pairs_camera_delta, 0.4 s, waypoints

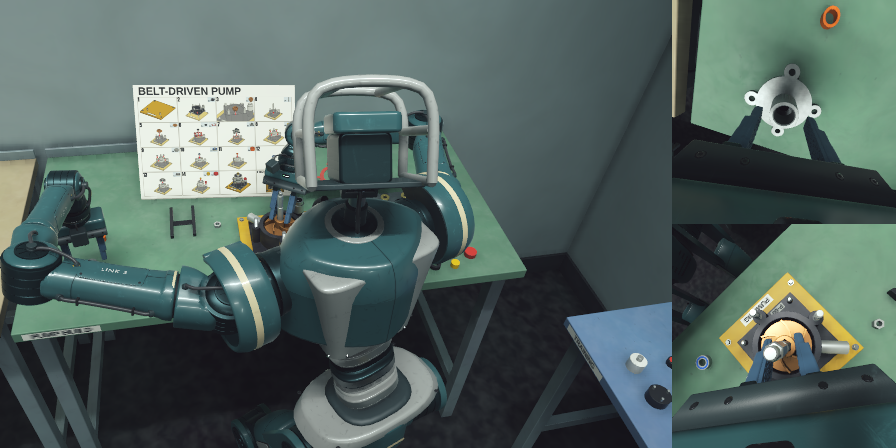R -137 -19 1462, -22 94 25, -95 -27 18, 29. L -560 74 1332, -7 73 68, 91 -22 34, 59. Base. Camera 1082, 7 -73 -68

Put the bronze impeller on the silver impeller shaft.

R: position x=-1 y=+7 z=+6 grip=-10 | L: position x=+0 y=+0 z=+0 | base forward=+0 left=+0 turn_left=+0.0
